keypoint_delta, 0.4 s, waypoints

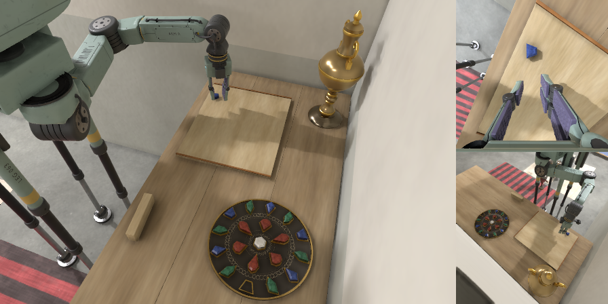R -31 718 890, 0 100 0, 98 0 21, 32. Base. Camera 794, 0 76 65, 100 0 0

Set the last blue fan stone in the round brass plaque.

R488517555499500502500501500 B500500500
